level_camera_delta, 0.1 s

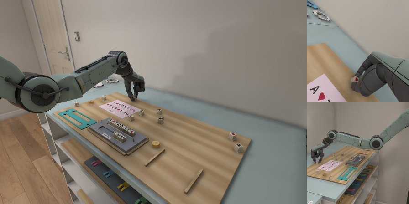R -109 326 832, 3 100 5, 46 -6 89, 6, tips 20 37 148, 21 71 150, 8 52 87, -13 49 77. Base. Camera 1220, 0 40 92, 100 1 0

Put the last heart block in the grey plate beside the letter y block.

R500496500500505500494t500505499i500497499m500500499r500500499 B500500500
